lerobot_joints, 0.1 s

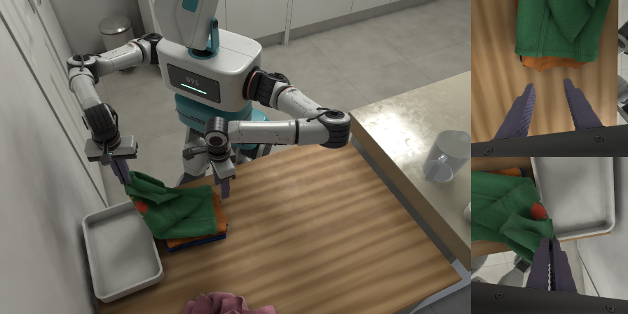R joints 108 7 -88 64 -76 101 26, 512 -15 1042, 0 1 -100, 55 -83 -1, 4. L joints 122 57 -108 122 -70 89 25, 365 232 982, 0 0 -100, -61 -80 0, 46. Torso joints 318. Base. Camera 907 614 1952, -54 -33 -78, -50 87 -2
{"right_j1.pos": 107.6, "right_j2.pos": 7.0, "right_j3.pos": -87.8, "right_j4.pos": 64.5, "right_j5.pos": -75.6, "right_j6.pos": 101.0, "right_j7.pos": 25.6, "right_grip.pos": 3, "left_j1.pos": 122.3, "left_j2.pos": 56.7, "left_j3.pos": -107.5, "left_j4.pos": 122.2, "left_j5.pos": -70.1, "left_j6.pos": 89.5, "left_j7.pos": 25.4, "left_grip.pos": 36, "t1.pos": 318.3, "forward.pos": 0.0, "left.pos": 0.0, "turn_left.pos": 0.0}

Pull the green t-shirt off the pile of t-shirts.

{"right_j1.pos": 107.6, "right_j2.pos": 7.0, "right_j3.pos": -87.9, "right_j4.pos": 64.1, "right_j5.pos": -75.6, "right_j6.pos": 101.0, "right_j7.pos": 26.5, "right_grip.pos": 0, "left_j1.pos": 122.4, "left_j2.pos": 56.6, "left_j3.pos": -107.4, "left_j4.pos": 122.6, "left_j5.pos": -70.1, "left_j6.pos": 89.3, "left_j7.pos": 25.7, "left_grip.pos": 36, "t1.pos": 318.3, "forward.pos": 0.0, "left.pos": 0.0, "turn_left.pos": 0.0}
